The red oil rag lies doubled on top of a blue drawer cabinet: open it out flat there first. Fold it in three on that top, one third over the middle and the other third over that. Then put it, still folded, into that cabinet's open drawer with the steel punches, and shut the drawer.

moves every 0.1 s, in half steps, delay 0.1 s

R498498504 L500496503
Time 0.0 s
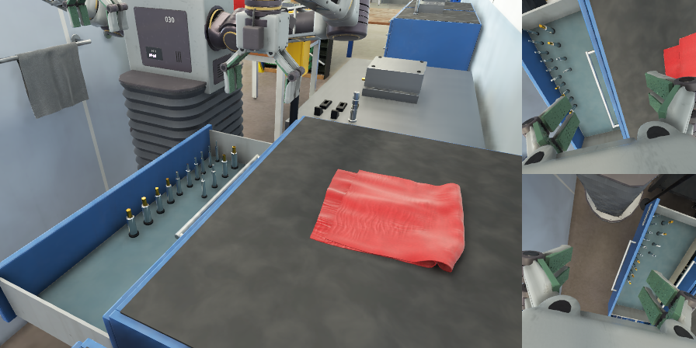C531 R403536482500600501590501457112e326504541 L501555423500600500590500457112e557529501

L506498495
L518500484500500500493
L534504467500498500500e494506490
L548508452499498499493e490512482
L559514442499498499500
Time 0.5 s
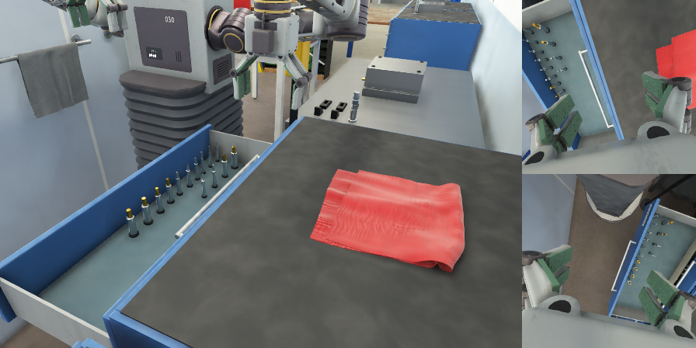C531 R403536483500600501590501457112e326504541 L506556417500600501591500458104e556529500

L566514436499496501494
L573514438
L580516442499498499494
L583520452497498497500
L587522462496498498495
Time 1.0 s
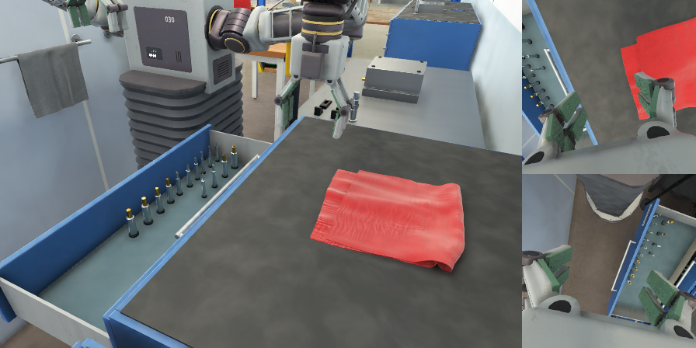C531 R403536483500600501590501457112e326504541 L525561400500600501591501459088e552529495

L591524473
L594526483499500499497
L591530491
L584534495
L570538497
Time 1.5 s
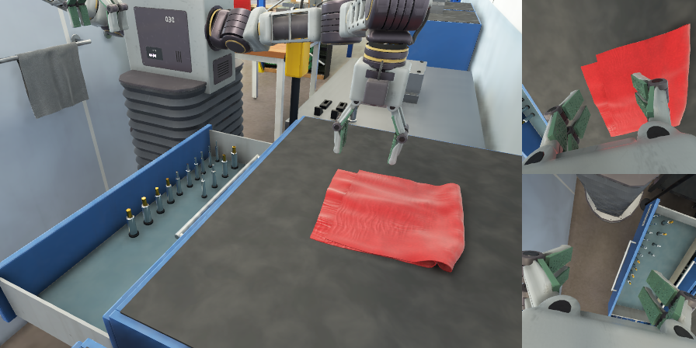C531 R403536483500600501590501457112e325504541 L550570394499600501592501460080e552531493

L551542500
L535542503
L522534504
L511518503
L503504503
